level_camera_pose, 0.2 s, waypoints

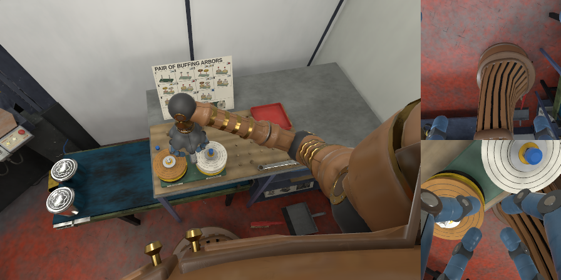R -80 753 376, 0 100 -1, 31 -1 -95, 43, tips 0 -31 179, 32 0 179, 0 31 179, -31 0 179. L -616 630 -326, 0 100 0, -79 0 61, 195, tips 0 110 179, 110 0 179, 0 -110 179, -110 0 179. Base. Head -17 60. Camera 989, 0 87 50, 100 0 0
R480688344500600499531499405043t500500500i500500500m500500500r500500500 L346658168500600500421500561195t500500500i500500500m500500500r500500500 B500500500 E500500

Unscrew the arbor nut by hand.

R467686343500600500501500400043r500499500
